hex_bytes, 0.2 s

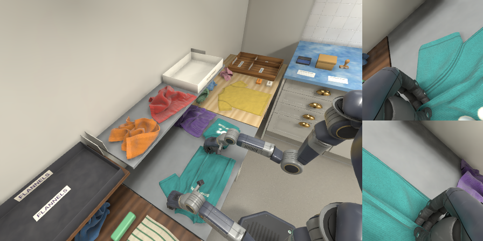R 104 958 650, 0 100 0, -84 0 54, 0, tips 16 43 122, 21 58 125, 4 57 125, -12 53 122, -28 56 109. L -92 958 346, 0 100 0, 84 0 -54, 1, tips 16 -42 122, 21 -58 125, 4 -57 125, -13 -53 122, -28 -55 109. Base. Camera 978, -6 71 70, 100 8 0

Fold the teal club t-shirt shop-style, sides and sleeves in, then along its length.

7F47BB788800800800FFF8008008008008008008008008008008008008008008007F4831787800800800FFF80080080080080080080080080080080D800800800800800800800
